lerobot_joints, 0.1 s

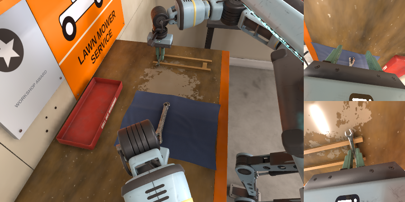R joints 133 43 -103 67 -81 87 -67, 636 -363 872, 1 0 -100, 100 1 1, 9. L joints 132 48 -85 102 105 -92 -34, 520 217 945, 0 -18 -98, 100 1 0, 72. Torso joints 315. Base. Camera 420 443 1518, 21 -61 -76, -96 -27 -5
{"right_j1.pos": 133.4, "right_j2.pos": 42.8, "right_j3.pos": -103.0, "right_j4.pos": 66.9, "right_j5.pos": -80.8, "right_j6.pos": 87.2, "right_j7.pos": -67.4, "right_grip.pos": 8, "left_j1.pos": 132.4, "left_j2.pos": 48.4, "left_j3.pos": -85.0, "left_j4.pos": 101.6, "left_j5.pos": 104.5, "left_j6.pos": -91.9, "left_j7.pos": -34.5, "left_grip.pos": 65, "t1.pos": 314.7, "forward.pos": 0.0, "left.pos": 0.0, "turn_left.pos": 0.0}

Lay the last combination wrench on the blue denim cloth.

{"right_j1.pos": 134.2, "right_j2.pos": 42.7, "right_j3.pos": -102.7, "right_j4.pos": 66.8, "right_j5.pos": -80.6, "right_j6.pos": 88.3, "right_j7.pos": -67.5, "right_grip.pos": 0, "left_j1.pos": 132.4, "left_j2.pos": 48.5, "left_j3.pos": -85.0, "left_j4.pos": 101.6, "left_j5.pos": 104.5, "left_j6.pos": -91.8, "left_j7.pos": -34.5, "left_grip.pos": 65, "t1.pos": 314.8, "forward.pos": 0.0, "left.pos": -0.1, "turn_left.pos": 0.0}
